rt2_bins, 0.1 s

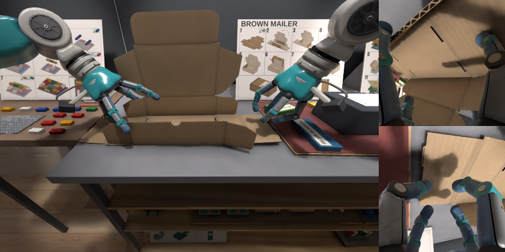R 482 -206 52, 21 29 -93, 52 77 36, 41, tips 0 -27 123, 27 0 123, 0 27 123, -27 0 123. L 484 146 53, 1 -59 -81, -13 80 -58, 123, tips 0 62 125, 80 0 120, 0 -74 123, -76 0 121. Base. Head 0 36. Camera 163 -1 240, 81 0 -58, 0 -100 0

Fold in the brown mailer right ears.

0 127 133 130 128 129 141 173 128 128 128 128 128 128 128 128 128 128 128 128 128 130 128 128 128 128 0 128 128 128 128 128 128 128 128 128 128 128 128 128 128 128 128 128
